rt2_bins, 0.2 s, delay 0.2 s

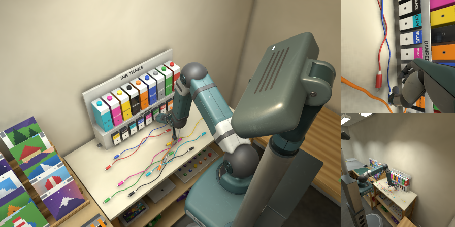R 593 -201 28, 20 -57 -80, 94 34 0, 13, tips 17 27 107, 17 67 107, 7 43 75. Base. Camera -111 531 1197, 46 -50 -74, -73 -68 1

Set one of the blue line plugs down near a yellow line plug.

0 128 128 125 128 128 128 219 128 128 128 128 128 128 128 128 128 128 128 128
